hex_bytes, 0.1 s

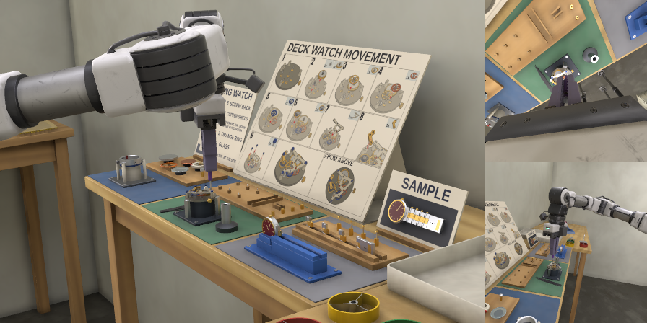R -73 340 1335, 0 100 -1, 17 -1 -99, 8. Base. Camera 1281, -1 25 97, 100 5 0

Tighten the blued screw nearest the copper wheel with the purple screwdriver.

80380280580C7FD554FF2800800800
